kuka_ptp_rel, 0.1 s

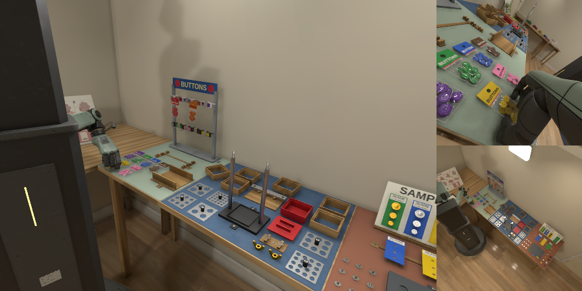R joints 39 11 74 152 110 -50, 312 -317 0, 0 0 -100, -99 -14 0, 27, tips 22 24 129, 22 89 131, 8 53 89, -14 48 80. Torso joints 737. Base. Camera -827 -32 552, 72 -60 -36, -63 -78 4

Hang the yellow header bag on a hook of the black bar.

PTP_REL {A1 0.00, A2 0.08, A3 -0.34, A4 0.04, A5 -0.23, A6 0.12}
GRIP(23.7)
SET_thumb({thumb_x -0.9, thumb_y -7.2, thumb_z 1.4})
SET_index({index_x -0.5, index_y 5.2, index_z -0.2})
